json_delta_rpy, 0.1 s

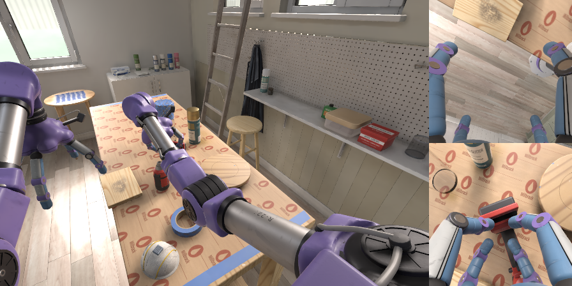R 807 -376 1040, 18 -42 -89, -83 42 -37, 43, tips 0 -29 176, 33 0 179, 0 34 179, -33 0 179. L 737 6 1140, 0 0 -100, -42 -91 0, 195, tips 0 110 179, 110 0 179, 0 -110 179, -110 0 179. Camera 89 -55 1551, 66 -52 -54, -62 -78 0

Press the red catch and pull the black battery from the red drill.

{"right": {"position": {"x": 0.0, "y": 0.0, "z": 0.4}, "grip": 0.28, "thumb": {"thumb_x": 0.0, "thumb_y": -1.0, "thumb_z": 0.6}}}
